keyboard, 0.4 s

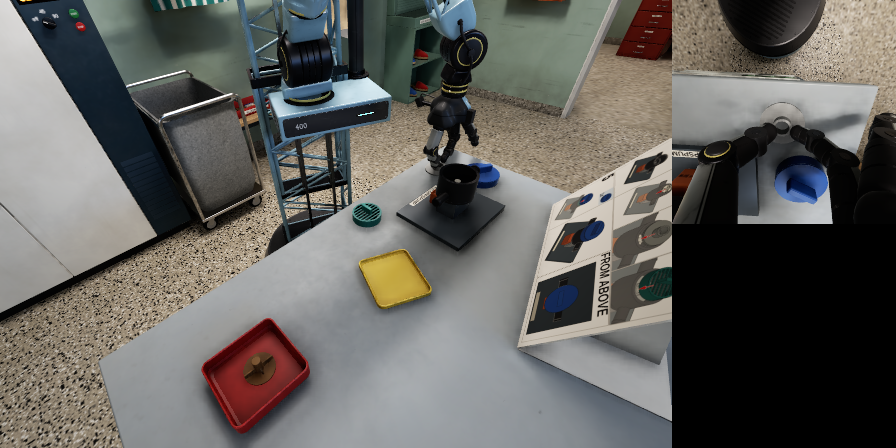R 268 468 775, -2 100 -1, 75 2 66, 17, tips 0 -22 176, 30 119 162, 0 19 178, -30 125 157. Camera 505, -4 67 74, 100 6 0

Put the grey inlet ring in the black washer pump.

> f3 x5 thumb 0 3 0 middle 0 -4 0
